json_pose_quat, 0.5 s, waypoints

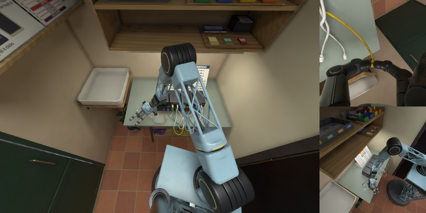R 439 549 94, -36 63 -69, -88 1 47, 3, tips 0 -16 157, 30 126 155, 0 11 159, -30 126 155. Base. Camera 7 224 999, 53 16 -83, 28 -96 0
{"arm": {"position": [0.439, 0.549, 0.094], "rotation": [0.068, -0.588, 0.708, 0.385], "gripper": 0.003, "thumb": [0.000, -0.016, 0.157], "index": [0.030, 0.126, 0.155], "middle": [0.000, 0.011, 0.159], "ring": [-0.030, 0.126, 0.155]}, "base": [0.000, 0.000, 0.000]}

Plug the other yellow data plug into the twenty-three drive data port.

{"arm": {"position": [0.453, 0.491, 0.136], "rotation": [0.078, -0.329, 0.787, 0.517], "gripper": 0.000, "thumb": [0.000, 0.002, 0.146], "index": [0.030, 0.127, 0.155], "middle": [0.000, -0.016, 0.140]}}
